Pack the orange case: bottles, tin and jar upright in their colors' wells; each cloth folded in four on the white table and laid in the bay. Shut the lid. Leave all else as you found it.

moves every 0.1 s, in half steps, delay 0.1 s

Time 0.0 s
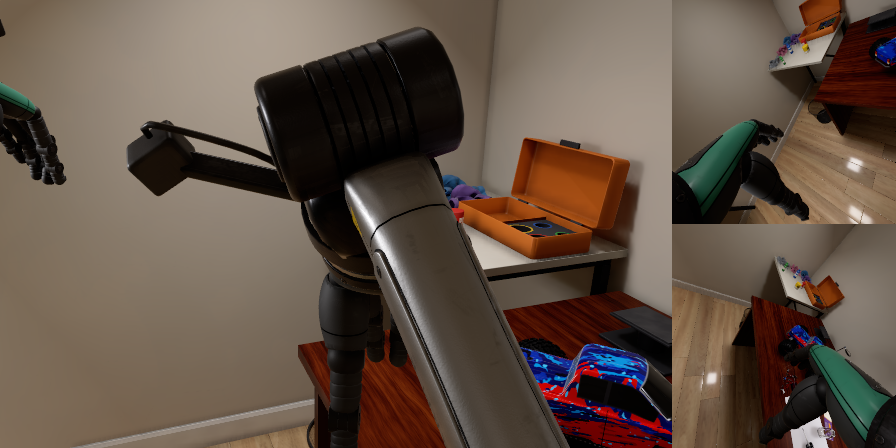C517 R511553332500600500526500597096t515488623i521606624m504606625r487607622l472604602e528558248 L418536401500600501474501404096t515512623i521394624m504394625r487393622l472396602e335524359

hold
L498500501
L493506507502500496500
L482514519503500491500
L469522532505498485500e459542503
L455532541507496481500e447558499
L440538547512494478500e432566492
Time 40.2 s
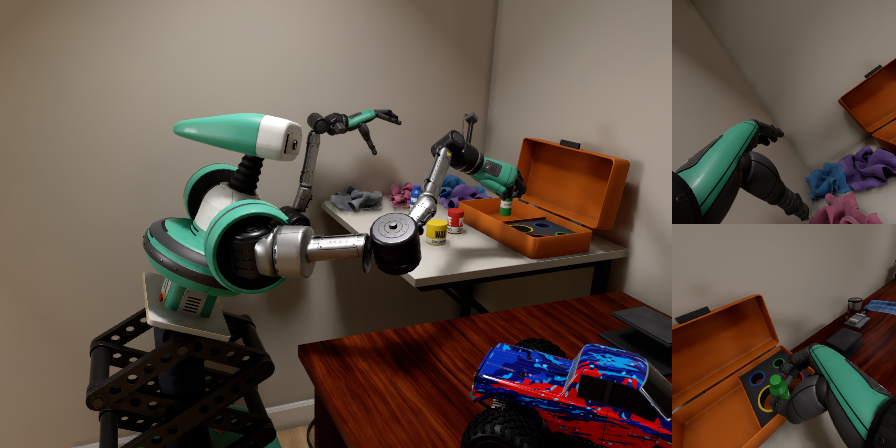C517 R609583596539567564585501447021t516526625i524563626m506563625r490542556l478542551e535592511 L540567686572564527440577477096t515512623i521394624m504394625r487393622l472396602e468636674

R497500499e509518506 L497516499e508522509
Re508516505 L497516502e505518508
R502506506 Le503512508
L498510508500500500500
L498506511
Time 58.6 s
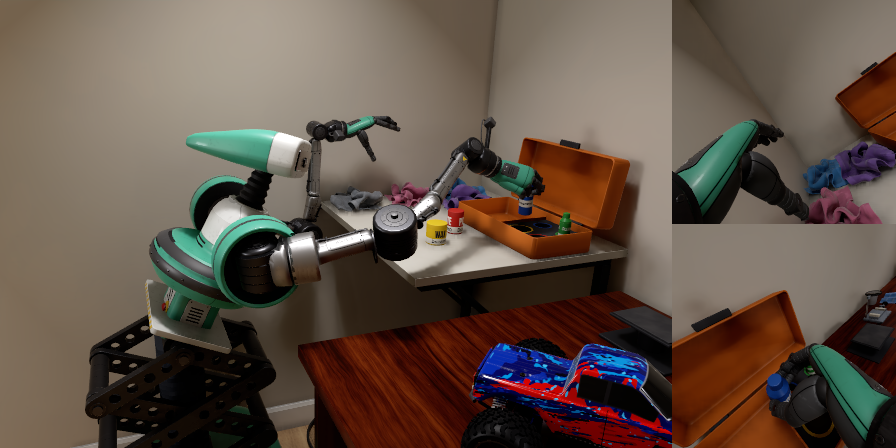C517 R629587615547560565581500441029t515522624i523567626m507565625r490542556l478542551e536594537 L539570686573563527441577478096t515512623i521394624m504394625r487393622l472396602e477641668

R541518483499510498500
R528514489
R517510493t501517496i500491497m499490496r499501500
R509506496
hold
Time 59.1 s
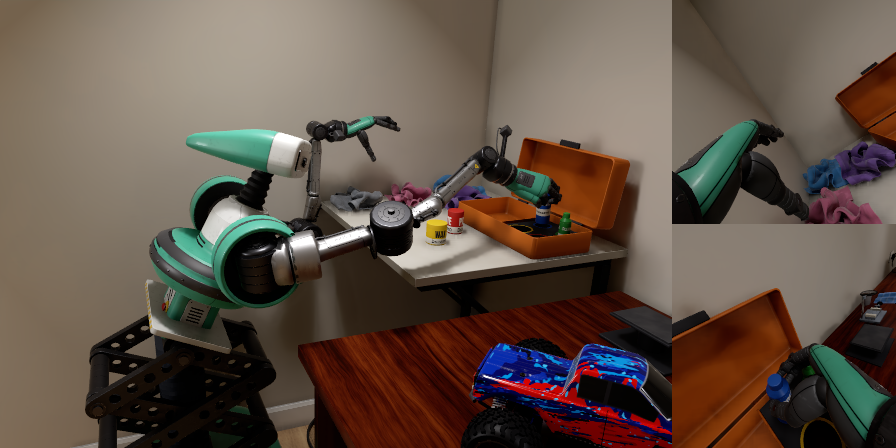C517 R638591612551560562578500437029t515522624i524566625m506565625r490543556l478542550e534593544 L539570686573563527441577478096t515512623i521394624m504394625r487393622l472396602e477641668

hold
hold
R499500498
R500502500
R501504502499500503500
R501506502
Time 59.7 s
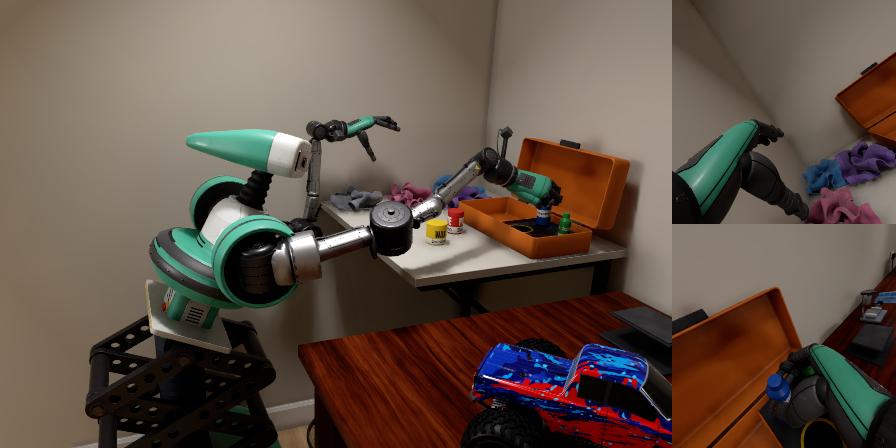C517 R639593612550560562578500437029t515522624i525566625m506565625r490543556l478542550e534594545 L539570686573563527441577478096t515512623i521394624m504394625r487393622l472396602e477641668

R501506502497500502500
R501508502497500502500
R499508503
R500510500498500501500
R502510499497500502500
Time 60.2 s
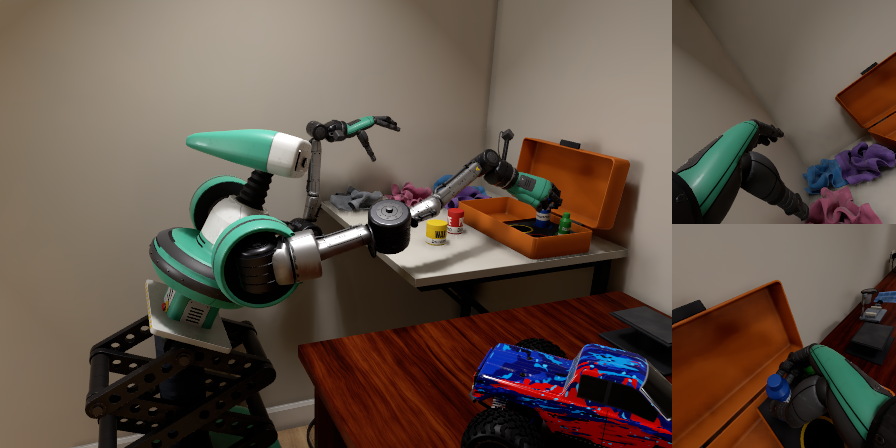C517 R639595613549562561578500437029t515522624i525566625m506565625r490543556l478542550e533594547 L539570686573563527441577478096t515512623i521394624m504394625r487393622l472396602e477641668

R501508502
R499508503498500501500
R501510502
R501510502498500501500
R501508502498500501500
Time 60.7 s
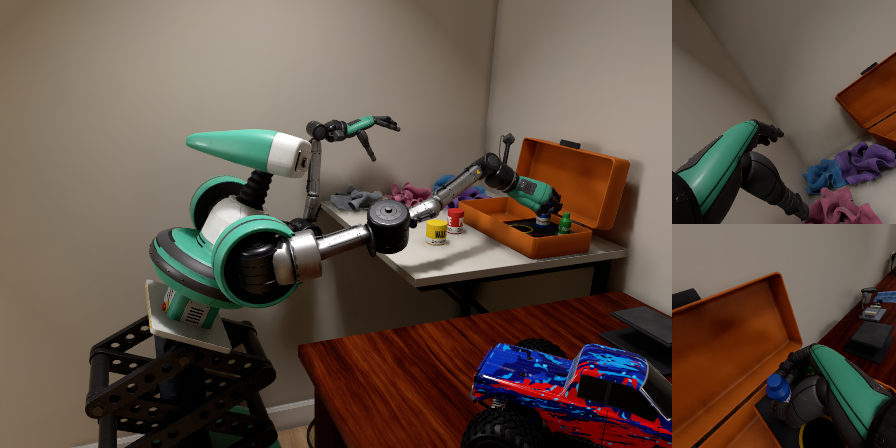C517 R640598613548564560578500437029t515521624i525566625m506565625r490543556l478542550e533594549 L539570686573563527441577478096t515512623i521394624m504394625r487393622l472396602e477641668

R500508500499500503500
R500508500499500503500
R498510501498500501500
R498510501
R500508500498500501500
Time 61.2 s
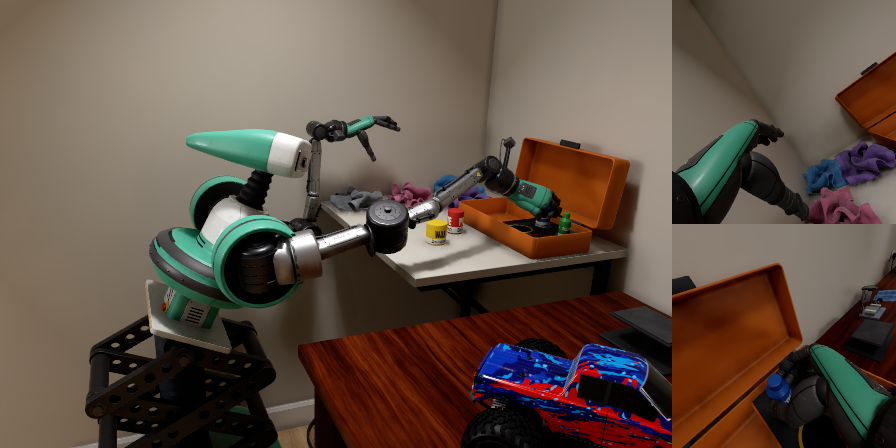C517 R640602613547566559578500437029t515521624i525566625m506565625r490543556l478542550e533595550 L539570686573563527441577478096t515512623i521394624m504394625r487393622l472396602e477641668

R500504500498500501500
R498502501
hold
R500498500
hold
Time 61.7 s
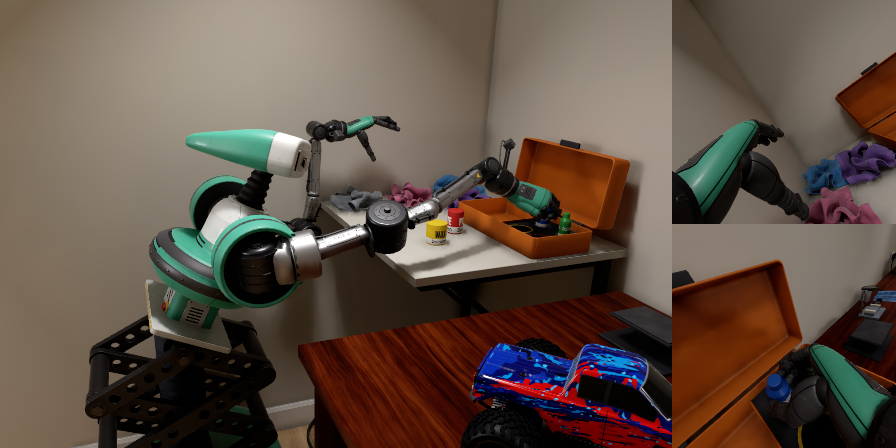C517 R640602613547566558578500437029t516521624i525566625m506565625r490543556l478542550e532595551 L539570686573563527441577478096t515512623i521394624m504394625r487393622l472396602e477641668

hold
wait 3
Rt501513498i499495499m500494498
R499500498t500504500i500498500m500498500
Rt500499500i500501500m500501500
R500500500t500499500i500501500m500501500
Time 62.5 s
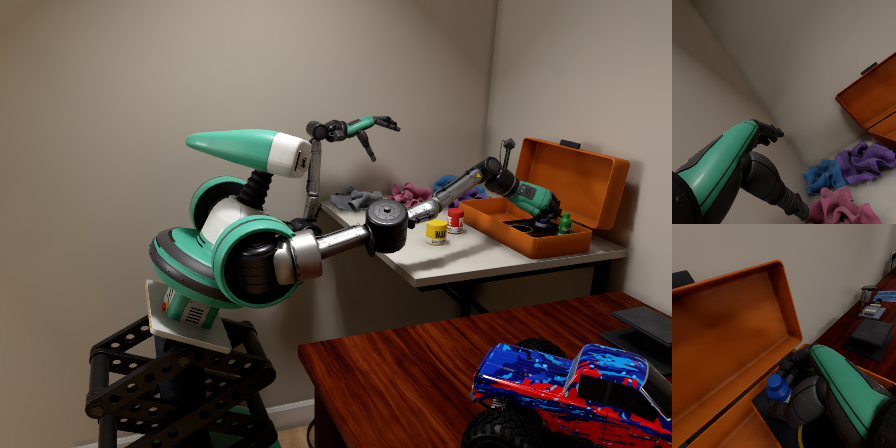C517 R640602613547566558578500437030t516521625i525566625m506565625r490543556l478542550e532595551 L539570686573563527441577478096t515512623i521394624m504394625r487393622l472396602e477641668

Rt500499500i500502500m500502500
Rt500498500i500502500m500502500
Rt500494500i500508500m500509500r500499502l500499501
Ri499509500m500510500r500498503l500499503
Rt500498500i499507500r501497505l501498506
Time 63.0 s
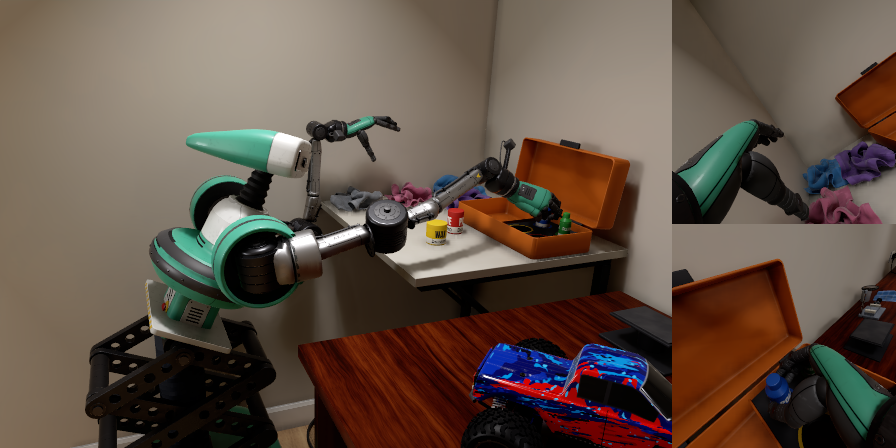C517 R640602614547566558578500437041t516516625i525573626m506572625r490542557l478542551e532595551 L539570686573563527441577478096t515512623i521394624m504394625r487393622l472396602e477641668

Rt499501500r500499506l501499504
Rr500500504
Rr500500504l501499503
Rr500500502
Rr500500502
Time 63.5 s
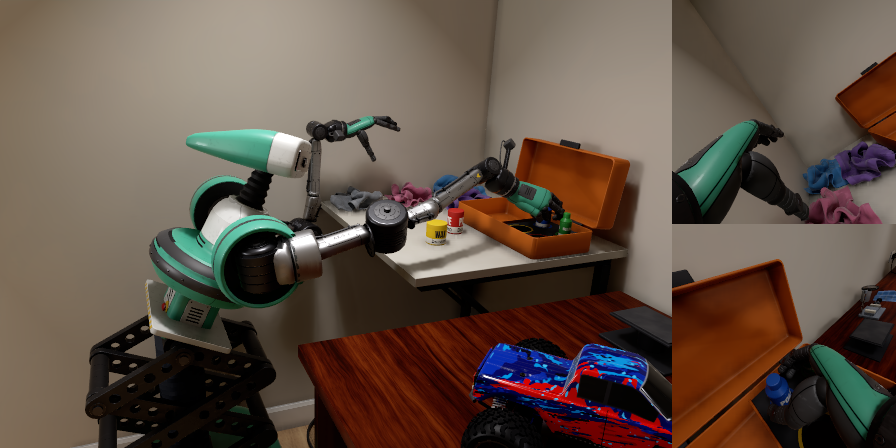C517 R640602614547566558578500437047t515516625i524577626m506577625r490540564l479539557e532595551 L539570686573563527441577478096t515512623i521394624m504394625r487393622l472396602e477641668

Rr500500501l500500502
hold
R498494497
R496482493
R492470491
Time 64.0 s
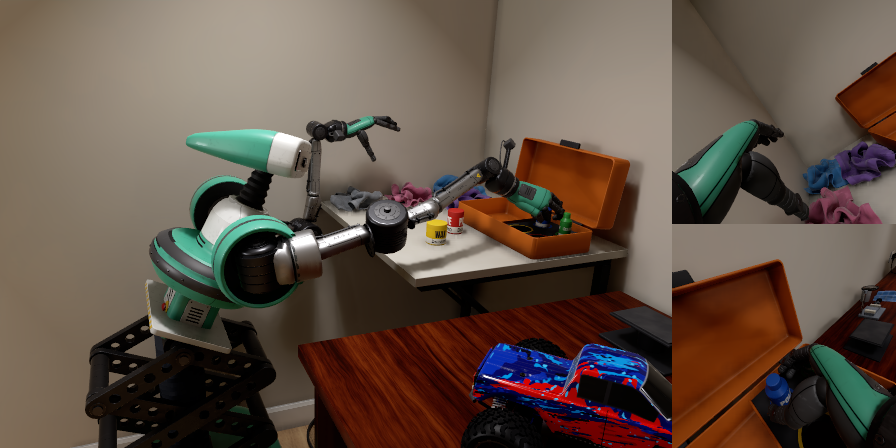C517 R640601613547566558578500437047t515516625i524577626m506577625r490540566l479539560e532594550 L539570686573563527441577478096t515512623i521394624m504394625r487393622l472396602e477641668

R485460488
R475456488498496501500
R461452487493490504500
R446454490490484507500
R430458496488478508500
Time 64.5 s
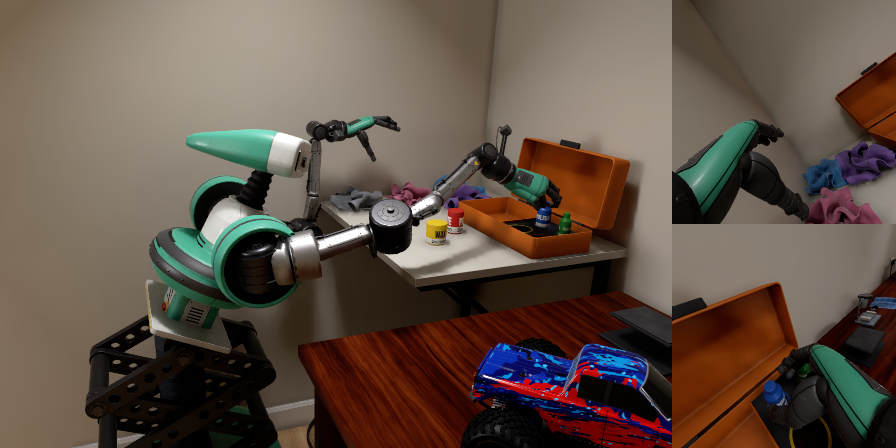C517 R634592610544568558580500440047t515516625i524578626m506577625r490540566l479539560e534592544 L539570686573563527441577478096t515512623i521394624m504394625r487393622l472396602e477641668

R419468500488476508500
R416478507487474509500e504494452
R418490513485474510500
R419498519482474509500
R419504527481474508500
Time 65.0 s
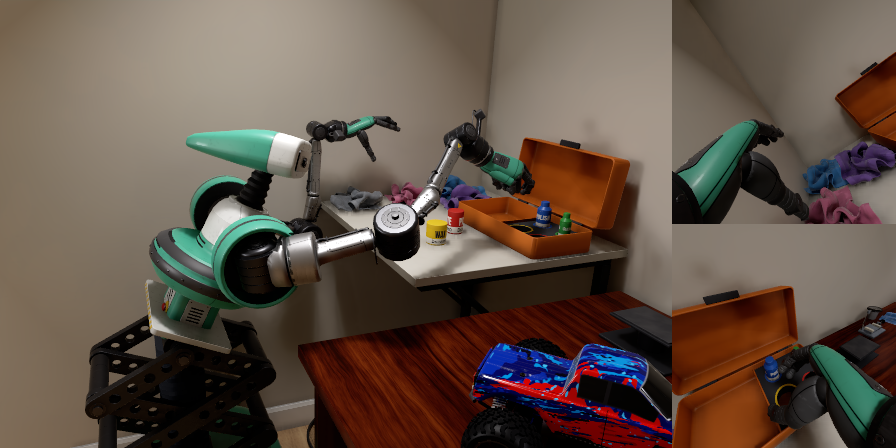C517 R613585611528577557591499458047t515516625i524578626m506577625r490540566l479539560e536591531 L539570686573563527441577478096t515512623i521394624m504394625r487393622l472396602e477641668

R418508532481476508500
R422512534481476508500
R428516533481474508500
R439522528483478507500
R453530519486484504500
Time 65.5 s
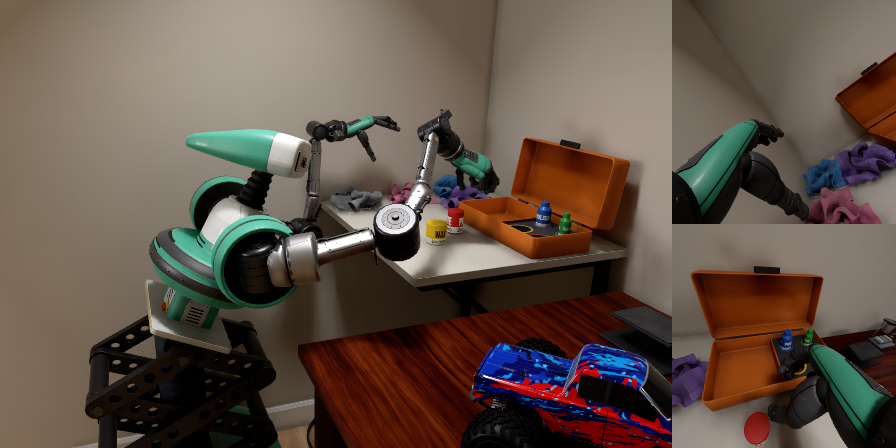C517 R590588618510588546598499481047t515516625i524578626m506577625r490540566l479539560e536592532 L539570686573563527441577478096t515512623i521394624m504394625r487393622l472396602e477641668

R467532512491488504500
R481526508495492503500
R491514504498496501500
R496506501
hold
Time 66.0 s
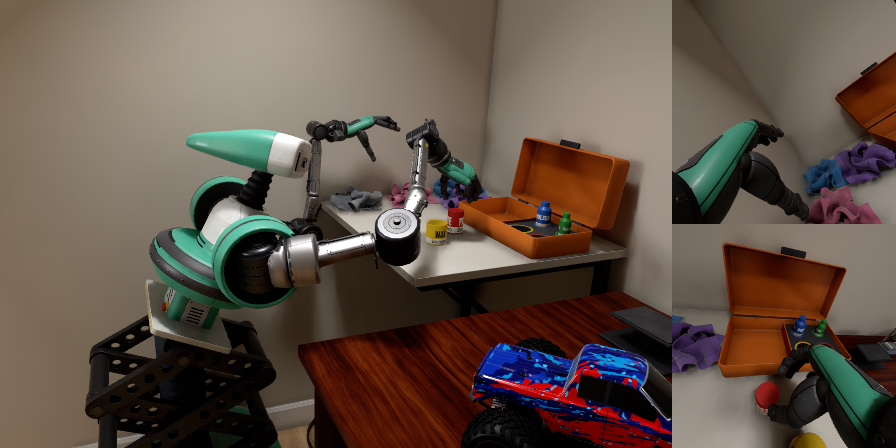C517 R583595621505591541599500489047t515516625i524578626m506577625r490540566l479539560e537594531 L539570686573563527441577478096t515512623i521394624m504394625r487393622l472396602e477641668

hold
R500504500t500499500i500502500m500502500e499496496
R499510503500498500500t500493500i500507500m500508500
R501516504502498499500t500489500i500511500m500512500
R502524506504498499500
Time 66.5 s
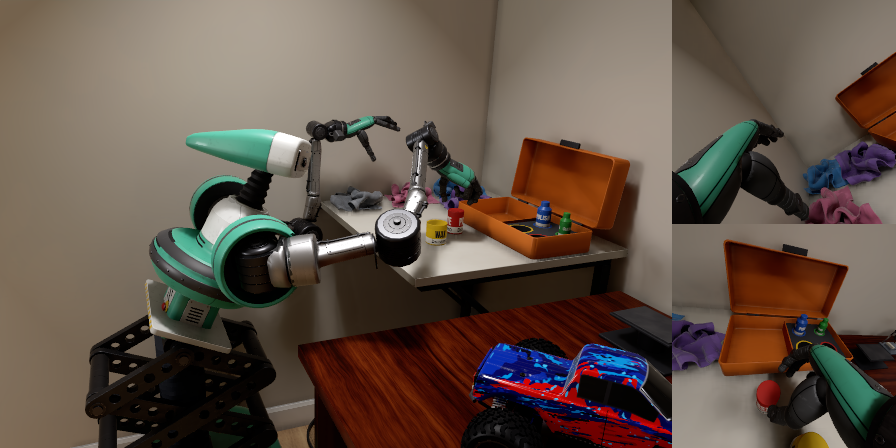C517 R583597621504591541599500490059t515510625i524584626m506584625r490540566l479539560e537595530 L539570686573563527441577478096t515512623i521394624m504394625r487393622l472396602e477641668

R501530509m500505500
R500534512
R500530512502500499500
R501524509
R502516506
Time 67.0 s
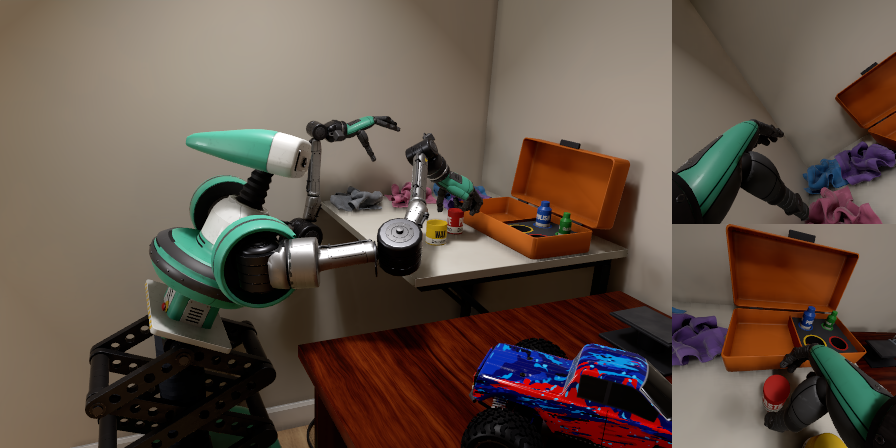C517 R583605624505590543600500490069t515505625i524589626m506589625r490540566l479539560e538600530 L539570686573563527441577478096t515512623i521394624m504394625r487393622l472396602e477641668

R501510504
hold
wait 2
Rt500503500i500496500m500495500
R498500501
Ri500496500m500495500
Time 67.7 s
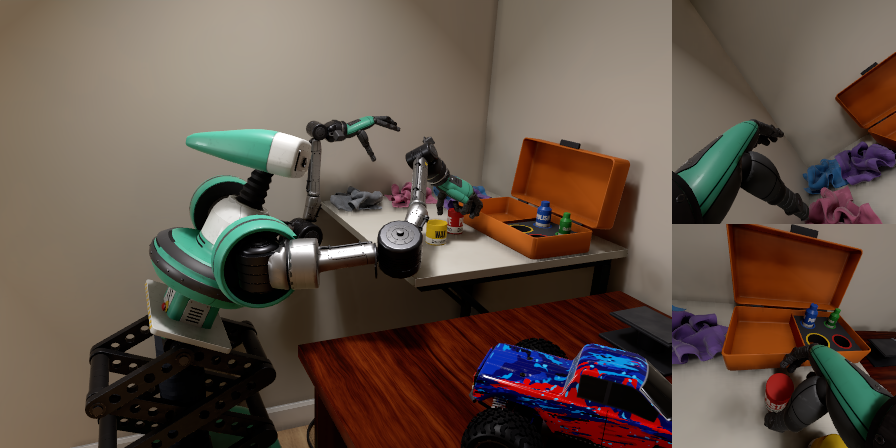C517 R584607624504590543600500490068t515505625i524588626m506588625r490540566l479539560e538600530 L539570686573563527441577478096t515512623i521394624m504394625r487393622l472396602e477641668

Rt500503500i500496500m500495500
Ri500496500m500495500
R499498498i500496500m500495500
Rt500503500i500495500m500495500
Ri500495500m500495500
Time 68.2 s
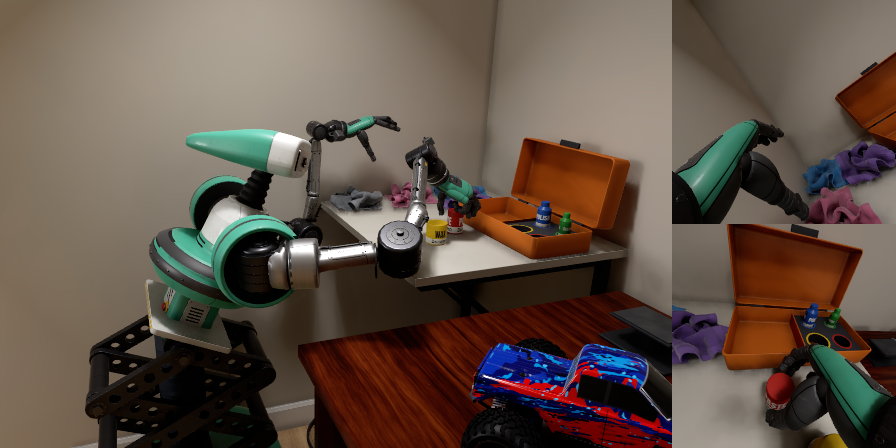C517 R583607625504590543600500490056t515509625i524581626m506579626r490540566l479539560e538601530 L539570686573563527441577478096t515512623i521394624m504394625r487393622l472396602e477641668

Rt500503500i500495500m500495500
Rt500503500i500494500m500495500
Rt500504500i500494500m500495500
Rt500505500i500494500m500494500
Rt500505500i500494500m500494500
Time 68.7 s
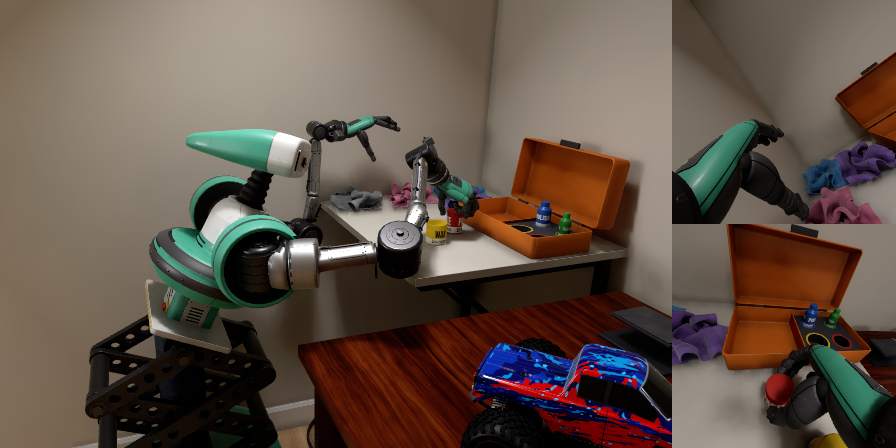C517 R583607624504590543600500490043t515514625i524572626m506572626r490540566l479539560e538601530 L539570686573563527441577478096t515512623i521394624m504394625r487393622l472396602e477641668

Rt500505500i500494500m500494500
Rt500505499i499498499m500498499
Rt501512498i499496499m500496498r500500498l500500498
Rt501519497i499493498m500494497r500500497
Rt501519497i499491498m500492497l501500497
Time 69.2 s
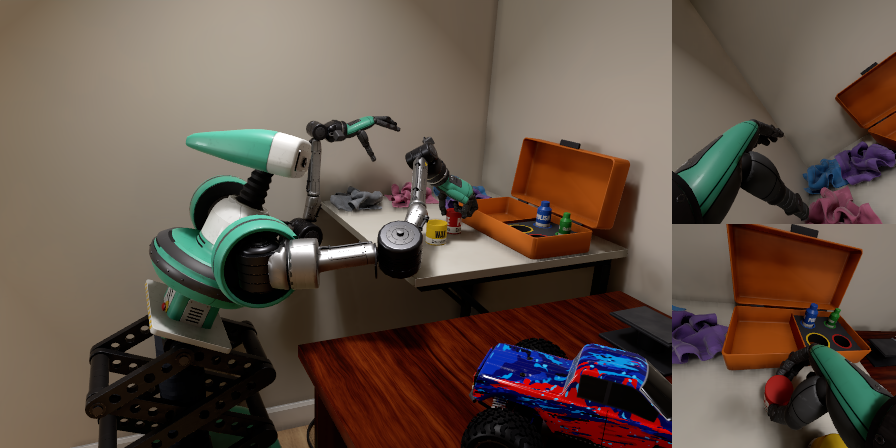C517 R583607624504590543600500490038t515516624i524569626m506569626r490540565l479539559e538601530 L539570686573563527441577478096t515512623i521394624m504394625r487393622l472396602e477641668

Rt501520497i499489498m500490497r500500497
Rr500500497l501501497
Rt502519496
Ri498490497r500500497l500500498
Rl500500498
R500494500r500501497l500500498
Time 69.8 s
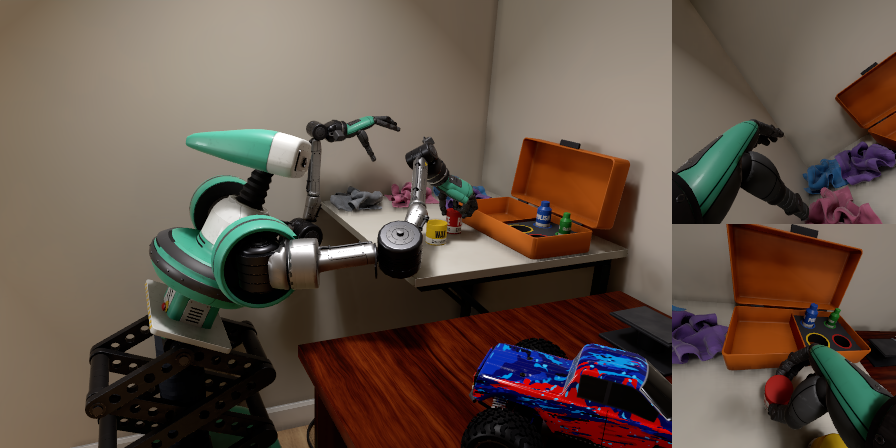C517 R583607624504590543600500490036t515517625i524568626m506568626r490540560l479540554e538601530 L539570686573563527441577478096t515512623i521394624m504394625r487393622l472396602e477641668

R500482500
R499468498l500501498
R498460497500502500500
R501450494r499501499
R505444490500504500500e493466507
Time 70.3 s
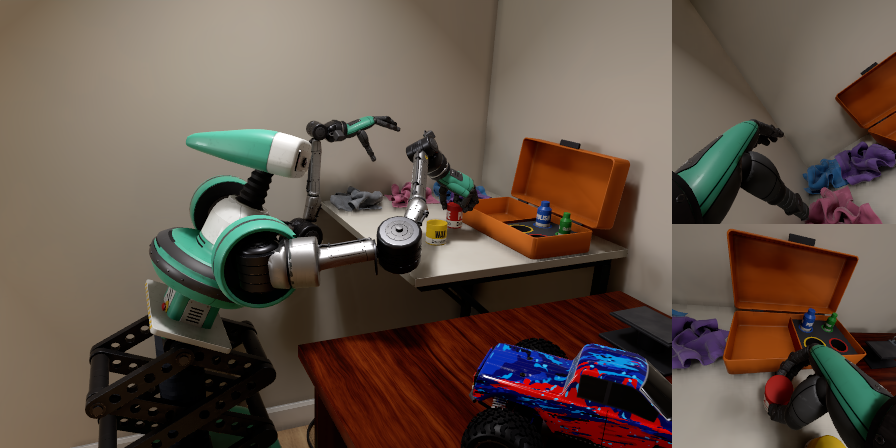C517 R584600624505590543599500490036t515517624i524568625m506568626r490541557l478541552e537596532 L539570686573563527441577478096t515512623i521394624m504394625r487393622l472396602e477641668

R515444478502506499500e494466502
R530450466502508499500r500501499l500501499e495472496
R544462454500510500500e497478495
R551476450500512500500e498486489
R552488452500512500500
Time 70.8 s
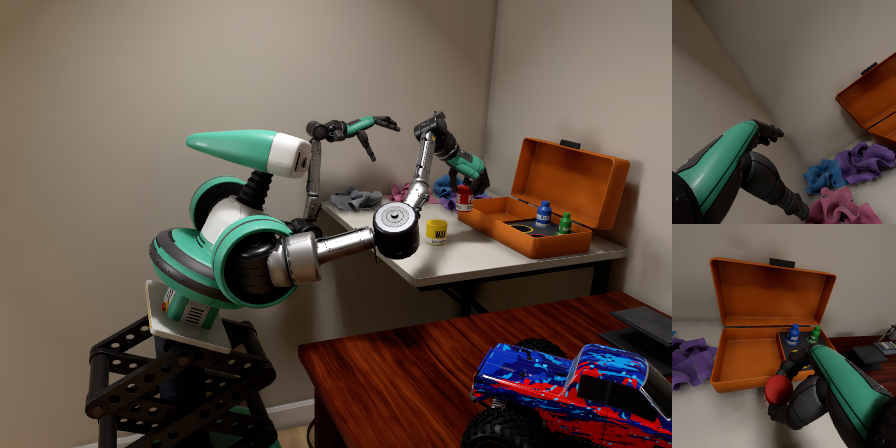C517 R590589617507590543599500484036t515517624i524568625m506568626r490542556l478542551e536590532 L539570686573563527441577478096t515512623i521394624m504394625r487393622l472396602e477641668

R554496451500510500500
R556500451502508499500
R556502451502508499500
R556502451499510498500
R559500452499510498500
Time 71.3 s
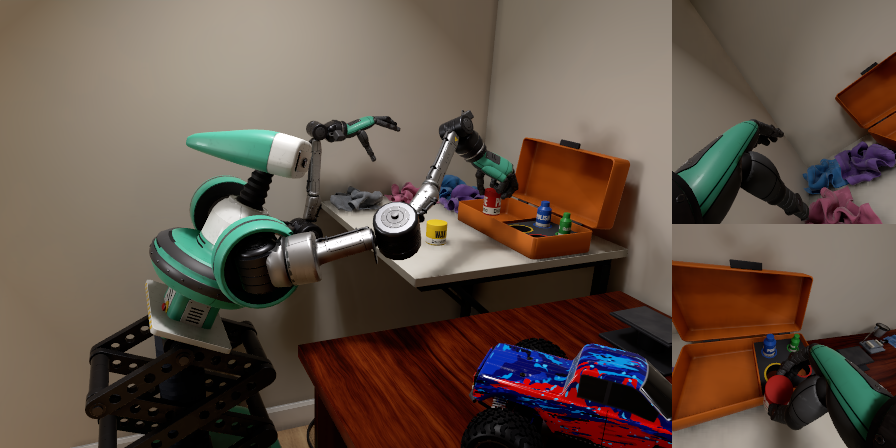C517 R605587605511590543597500475036t515517624i524568625m506568626r490543556l478542551e536590529 L539570686573563527441577478096t515512623i521394624m504394625r487393622l472396602e477641668

R557502456500508500500
R556502458500508500500
R551504462499508498500
R547508467501508497500
R542518473
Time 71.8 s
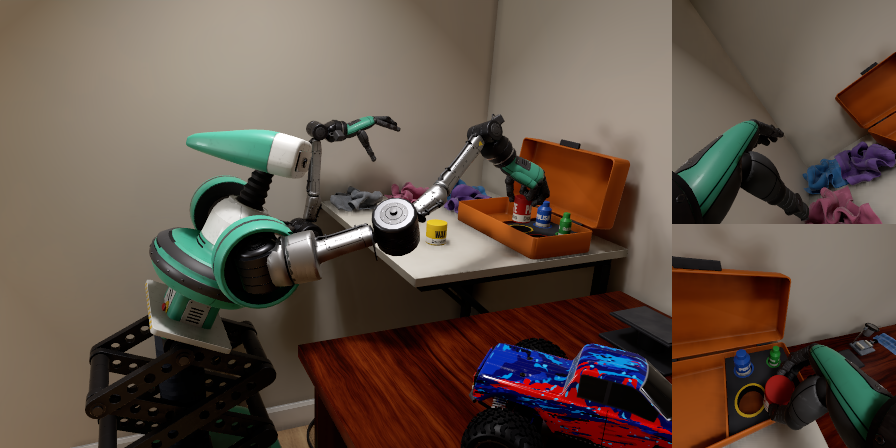C517 R623589592515590541594500467036t515517624i524568625m506568626r490543556l478542551e535588532 L539570686573563527441577478096t515512623i521394624m504394625r487393622l472396602e477641668

R533528481
R521528489
R514522493
R507512496
hold
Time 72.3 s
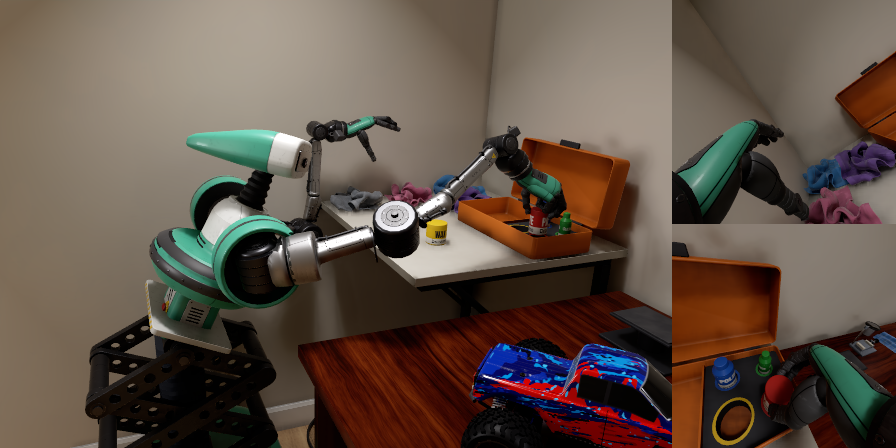C517 R630595589516590542594499466036t515517624i524568625m506568626r490543556l478542551e536590532 L540570686573563527441577478096t515512623i521394624m504394625r487393622l472396602e477641668

hold
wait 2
R500500500
R502502499
R502506499
R501508497
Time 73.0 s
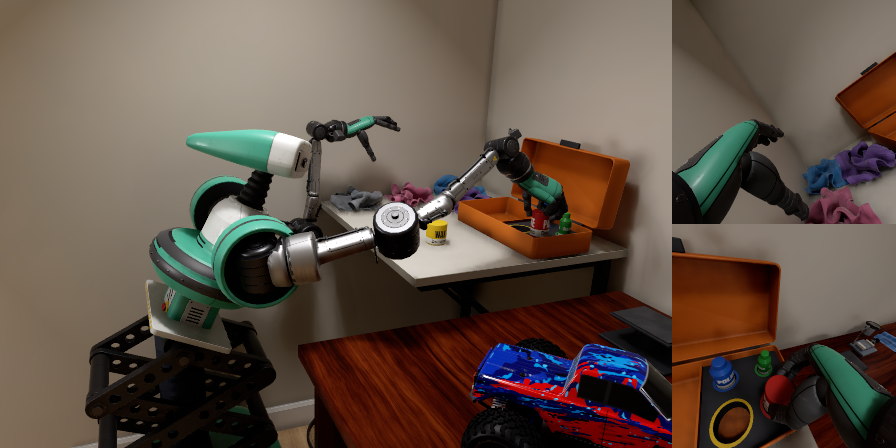C517 R630596588516590542594499466036t515517624i524568625m506568626r490543556l478542551e536591532 L539570686573563527441577478096t515512623i521394624m504394625r487393622l472396602e477641668

R499508498
R500508500e501500494
R500510500e501500494
R499508498e503504493
R497510499e503508493
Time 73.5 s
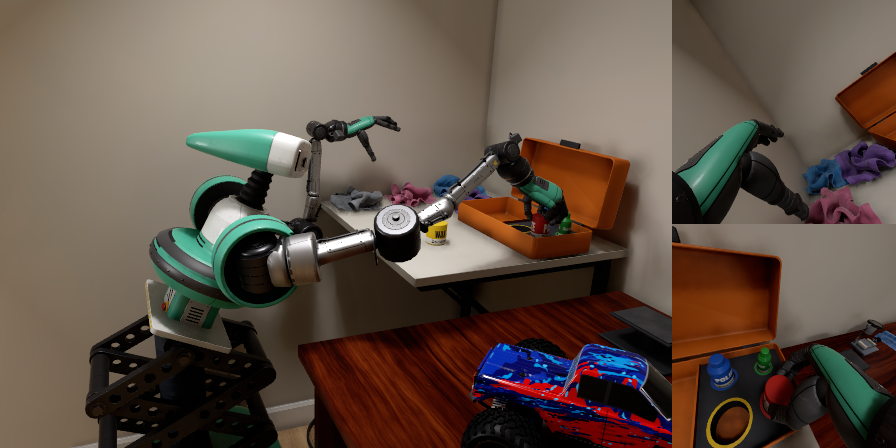C517 R631599588516590541594499466036t515517624i524568625m506568626r490543556l478542551e536592530 L539570686573563527441577478096t515512623i521394624m504394625r487393622l472396602e477641668

R500512500e504508495
R500508500500500500500e502504496
R499512498
R497508499
R497510499
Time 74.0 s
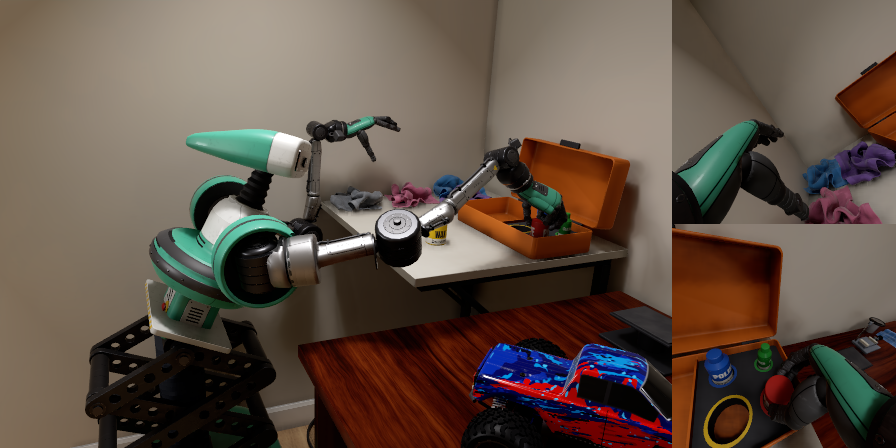C517 R631602588516590541594499466036t515517624i524568625m506568626r490543556l478542551e537594528 L540570686573563527441577478096t515512623i521394624m504394625r487393622l472396602e477641668

R499508498
R500508500
R500510500
R498510501
R499508498
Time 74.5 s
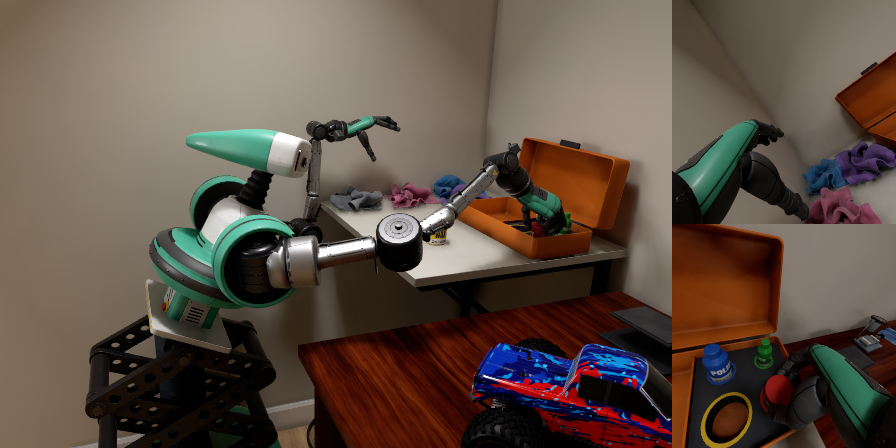C517 R631605588516590541594499466036t515517624i524568625m506568626r490543556l478542551e537596527 L539570686573563527441577478096t515512623i521394624m504394625r487393622l472396602e477641668

R499504498
R500498500
R500498500
hold
hold
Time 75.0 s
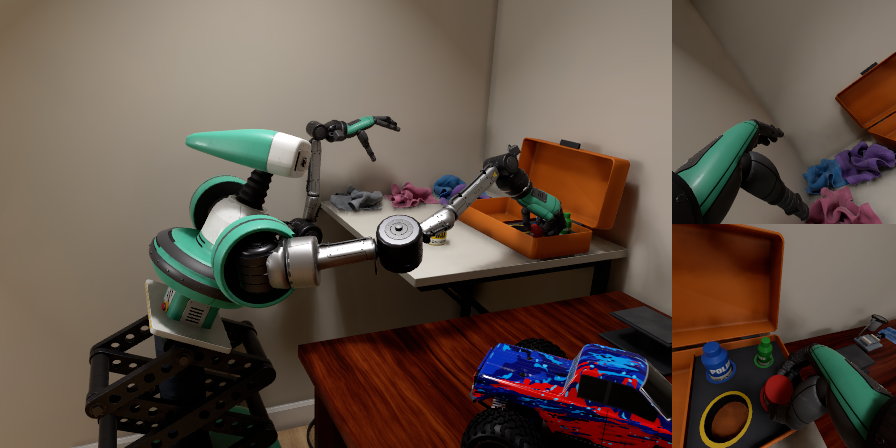C517 R631606588516590541594499466036t516517624i524569625m506568626r490543556l478542551e537596527 L539570686573563527441577478096t515512623i521394624m504394625r487393622l472396602e477641668

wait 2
Rt500519497i499491498
Rt500509499i500496499m500496499
Rt500499500i499500500m500500501
Ri500501500m500501500
Rt500499500i500502500m500502500
